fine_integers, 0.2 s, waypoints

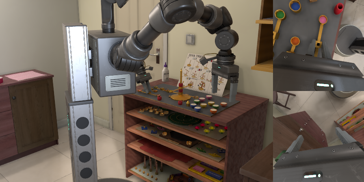R 382 -494 271, 0 0 -100, 0 100 0, 110. L 396 386 32, 24 -44 -87, -88 -47 0, 21. Base. Camera -263 -1435 619, 29 91 -29, 95 -30 -2
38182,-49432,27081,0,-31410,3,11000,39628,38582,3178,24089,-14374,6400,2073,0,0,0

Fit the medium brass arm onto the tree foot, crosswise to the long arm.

38159,-49473,27080,0,-31415,-3,11000,41092,37240,7064,24069,-14386,6430,1479,6,0,-5
